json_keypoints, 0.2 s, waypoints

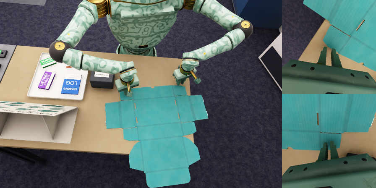R 468 -153 790, 1 1 -100, 19 -98 -1, 10. L 456 152 790, 0 0 -100, 19 -98 0, 16. Base. Camera 970 -242 1745, -44 15 -88, 20 98 6
{"right": {"points": [466.4, -153.5, 909.9, 464.7, -138.0, 790.0, 470.5, -167.1, 789.8]}, "left": {"points": [455.2, 151.8, 910.0, 459.0, 134.3, 790.0, 452.1, 169.3, 790.0]}, "base": [0.0, 0.0, 0.000]}

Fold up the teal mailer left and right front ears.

{"right": {"points": [472.3, -180.3, 959.6, 471.5, -130.7, 843.2, 475.7, -210.6, 836.8]}, "left": {"points": [459.1, 174.2, 959.2, 462.0, 125.6, 842.5, 458.0, 205.5, 836.6]}, "base": [0.0, -0.1, -0.001]}
